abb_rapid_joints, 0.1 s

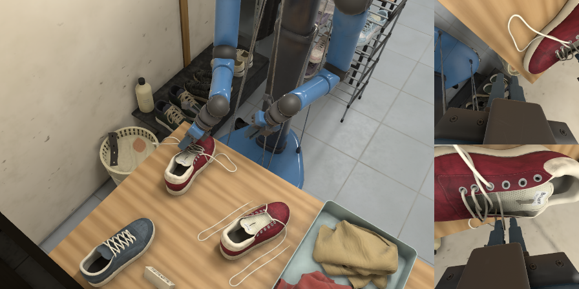R joints -28 9 95 -33 -93 -76, 534 -111 914, 41 -40 -82, 91 23 34, 13. L joints -10 -19 125 26 -87 47, 356 68 912, 22 -48 -85, 50 -69 52, 12. Torso joints 739. Base. Camera 1162 424 2039, -50 -31 -81, -55 84 2
T_ROB_R: MoveAbsJ [-28.2,9.4,95.5,-33.3,-92.6,-76.1], vmax, fine, tool0;
T_ROB_R: g_MoveTo 13.0;
T_ROB_L: MoveAbsJ [-9.8,-19.3,125.3,26.1,-87.0,47.3], vmax, fine, tool0;
T_ROB_L: g_MoveTo 12.2;
Set_torso [739.2];
Set_base [0.0,0.0,0.0];

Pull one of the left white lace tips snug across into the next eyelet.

T_ROB_R: MoveAbsJ [-26.9,8.0,97.8,-26.6,-90.1,-78.7], vmax, fine, tool0;
T_ROB_L: MoveAbsJ [-10.0,-19.4,125.4,26.0,-86.9,47.4], vmax, fine, tool0;
Set_base [0.0,0.2,0.0];
